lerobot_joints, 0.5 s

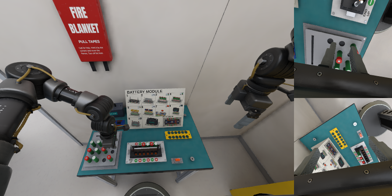R joints 145 53 -126 135 -76 29 -89, 374 -355 375, 0 1 -100, -96 28 0, 110. L joints 94 22 -119 129 -65 -14 104, 372 170 118, 0 0 -100, -100 -2 0, 32. Torso joints 849. Base. Head -2 45. Camera 132 -3 709, 71 -2 -70, -3 -100 0
{"right_j1.pos": 144.8, "right_j2.pos": 53.4, "right_j3.pos": -126.2, "right_j4.pos": 134.8, "right_j5.pos": -75.9, "right_j6.pos": 28.7, "right_j7.pos": -89.2, "right_grip.pos": 100, "left_j1.pos": 93.5, "left_j2.pos": 21.8, "left_j3.pos": -119.1, "left_j4.pos": 128.7, "left_j5.pos": -65.4, "left_j6.pos": -14.5, "left_j7.pos": 104.0, "left_grip.pos": 29, "t1.pos": 848.9, "forward.pos": 0.0, "left.pos": 0.0, "turn_left.pos": 0.0, "pan.pos": -1.7, "tilt.pos": 44.8}

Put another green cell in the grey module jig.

{"right_j1.pos": 144.9, "right_j2.pos": 53.5, "right_j3.pos": -126.2, "right_j4.pos": 134.6, "right_j5.pos": -76.1, "right_j6.pos": 28.8, "right_j7.pos": -89.4, "right_grip.pos": 100, "left_j1.pos": 93.0, "left_j2.pos": 42.0, "left_j3.pos": -124.9, "left_j4.pos": 130.0, "left_j5.pos": -62.2, "left_j6.pos": -18.7, "left_j7.pos": 83.7, "left_grip.pos": 29, "t1.pos": 847.8, "forward.pos": 0.0, "left.pos": 0.0, "turn_left.pos": 0.0, "pan.pos": -1.7, "tilt.pos": 44.8}
